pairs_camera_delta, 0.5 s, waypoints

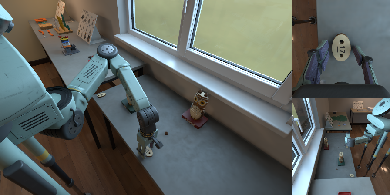R 3 260 727, -1 76 65, 71 -45 53, 58. Base. Camera 697, 1 -75 -66

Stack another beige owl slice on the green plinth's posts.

position x=+0 y=+2 z=+3 rotation rx=+0.0 ry=+0.0 rz=-0.1 grip=-25 | base forward=+0 left=+0 turn_left=+0.0
